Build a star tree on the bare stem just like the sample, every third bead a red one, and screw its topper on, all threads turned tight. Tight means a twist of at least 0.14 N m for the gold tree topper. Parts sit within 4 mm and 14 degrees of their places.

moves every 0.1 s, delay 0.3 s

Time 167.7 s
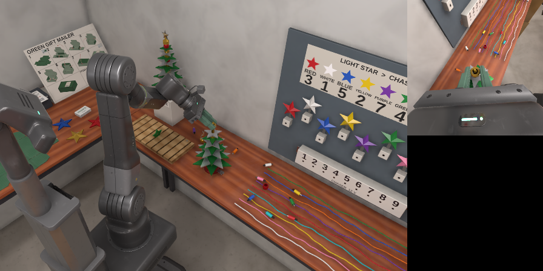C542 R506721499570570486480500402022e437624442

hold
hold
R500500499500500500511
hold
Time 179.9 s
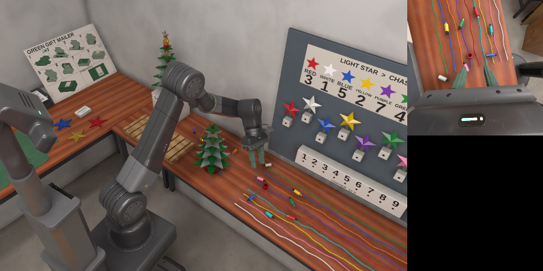C542 R552759479515589458422485439040e482648467

R504517494506508499500
R501512498502504499500
R500507499
hold
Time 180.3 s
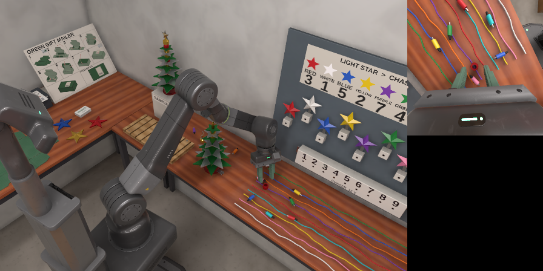C542 R559770471509596474407499464040e491651461

hold
hold
hold
R498500500
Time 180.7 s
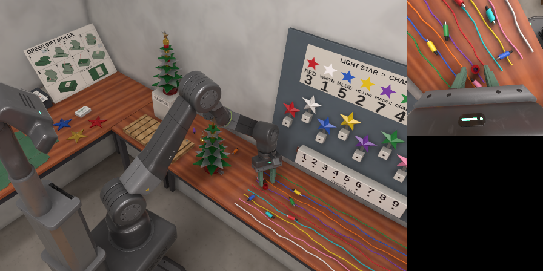C542 R559774470508597475405500468040e493653461

R498500501
R498499501
hold
hold
hold
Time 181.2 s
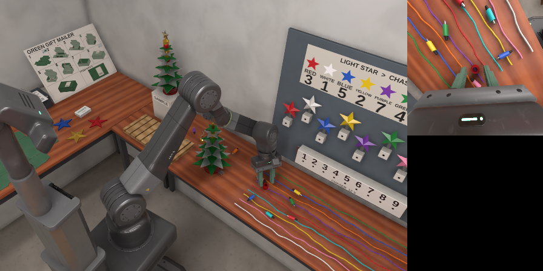C542 R559774471508596475405500467040e493653461

R499505500
R499510500501500500500
R499512500
R499510500
R499508500
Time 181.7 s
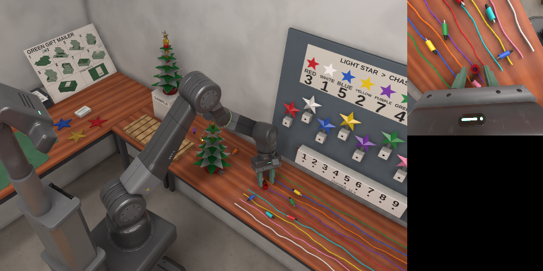C542 R559775471508597475405500467040e493653462

R499505500
hold
hold
R499499500500500500460
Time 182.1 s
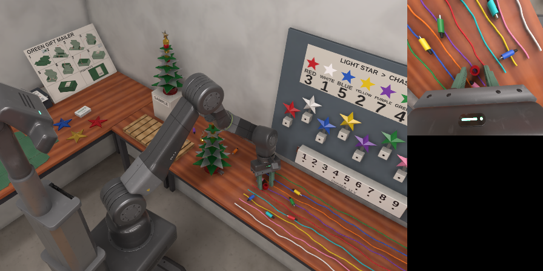C542 R559780471508597476405500468040e495656463

hold
hold
hold
hold
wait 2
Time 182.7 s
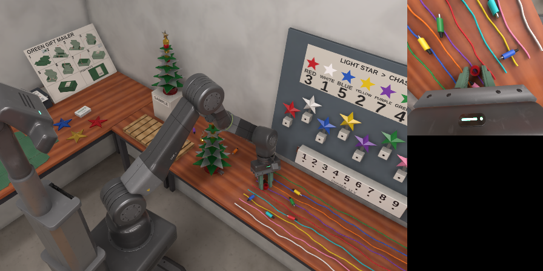C542 R559780471508597476405500468023e495656463

hold
R498490500
R497480501500499500500
R491469504500496500500
R484461507499493500500
R475454511499490500500
R469451515499488500500
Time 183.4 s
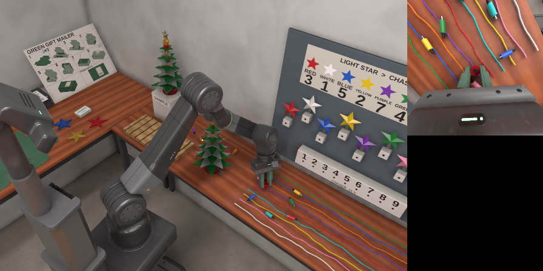C542 R559776471508597476406500467022e493654462

R465450517500488500500
R464450518500488500500
R464451518500488500500
R463452518499489500500
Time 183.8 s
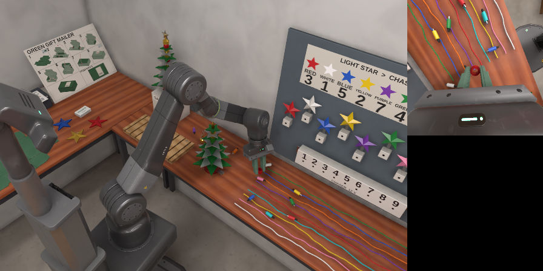C542 R550758476512596476411500454022e479642458

R463452518500489500500
R463452518500488500500
R462453518500487500500
R461456519500486500500
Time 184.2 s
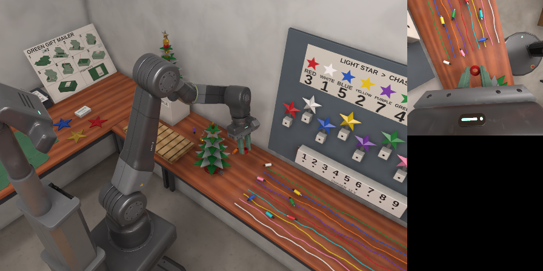C542 R534737484517596479421500439022e461632451

R461462519501486501500
R463471519501486501500
R471487515500488501500
R480502510500492501500
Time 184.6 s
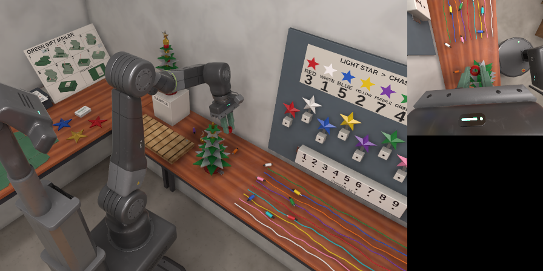C542 R518717492521596482434501425022e446625442

R491508505500496502500
R497507501
hold
hold
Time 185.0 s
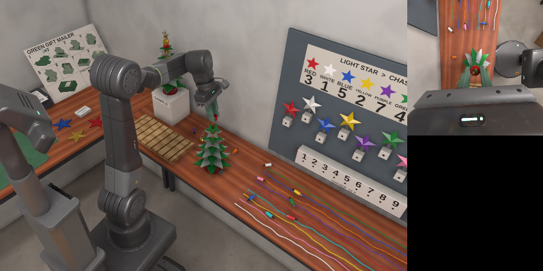C542 R506711498523596486447500415022e440624438

hold
hold
hold
R500501499
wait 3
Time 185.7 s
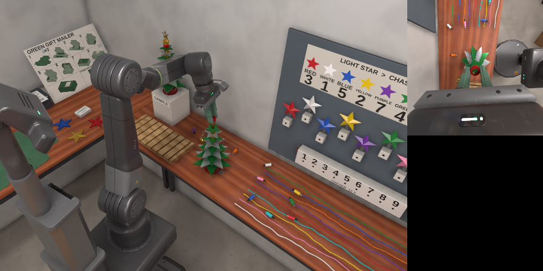C542 R505712499522597487448500414022e440624438

R500503500500499499500
R501507500
R500510500
R500511500
R499511500
